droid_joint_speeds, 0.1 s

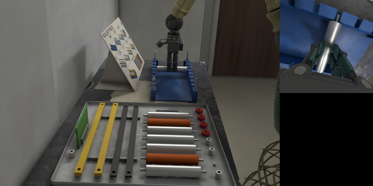R joints 155 18 -25 124 -9 -27 -18, 535 -492 814, 0 0 -100, -7 -100 0, 31. Torso joints 479. Base. Camera 720 989 1335, -1 -91 -41, -100 1 1

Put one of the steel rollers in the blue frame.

[-0.01, 0.01, 0.00, -0.01, 0.00, 0.02, 0.00, 0.63, 0.000, 0.000, 0.000, 0.00]
